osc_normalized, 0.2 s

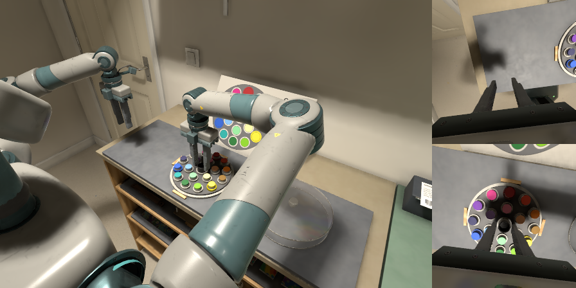R 554 72 67, 0 0 -100, 0 -100 0, 43. L 506 425 146, 0 0 -100, 0 -100 0, 44. Base. Camera 54 -364 664, 64 47 -61, 58 -81 -1

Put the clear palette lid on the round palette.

[0.005, -0.129, 0.141, 0.000, 0.000, 0.000, 0.34, 0.000, 0.000, 0.000, 0.000, 0.000, 0.000, 0.32, 0.000, 0.000, 0.000]
